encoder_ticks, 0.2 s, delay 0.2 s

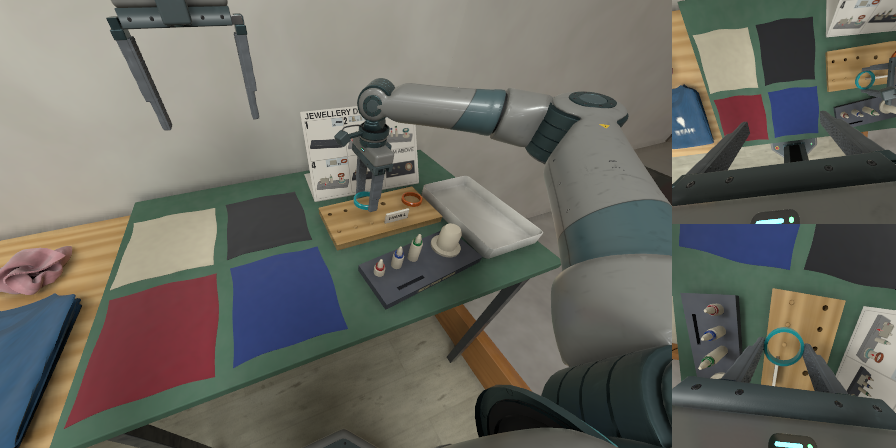R joints 99 48 -96 96 96 -89 -42, 634 -304 135, 0 0 -100, 100 1 0, 69. L joints 129 10 -105 71 -52 97 -122, 612 17 410, 0 0 -100, 0 -100 0, 128. Torso joints 686. Base. Head -20 43. Camera 135 -29 567, 68 -25 -69, -34 -94 0
3173,2591,952,3145,3135,1034,1568,69,3513,2166,858,2859,1455,3147,661,128,686,0,0,2048,1818,2537

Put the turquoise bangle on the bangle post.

3183,2739,963,3258,3132,1008,1535,67,3513,2167,857,2859,1454,3146,660,128,686,0,0,2048,1818,2537
